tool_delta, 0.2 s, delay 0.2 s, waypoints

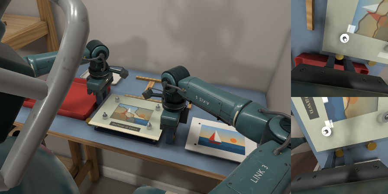R 88 532 553, 1 100 1, 30 -1 95, 24. L -147 533 720, 1 100 -1, -30 0 -95, 24. Base. Camera 546, 1 57 82, 100 -2 0

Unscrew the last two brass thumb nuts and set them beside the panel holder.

R500500501500500500518 L500500501500500500518 B500500500
